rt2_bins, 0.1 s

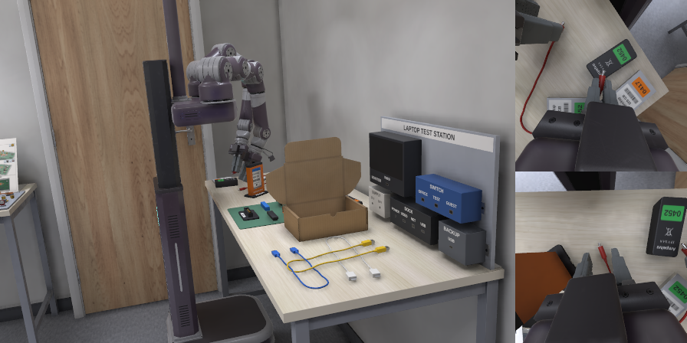R 193 93 53, -47 -10 -88, -19 98 -1, 38. L 186 241 65, -36 -32 -88, -67 74 0, 10. Base. Camera -213 -1867 540, 23 95 -22, 97 -25 -7

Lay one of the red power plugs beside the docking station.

0 128 128 121 128 128 129 152 128 128 128 128 128 128 254 128 128 128
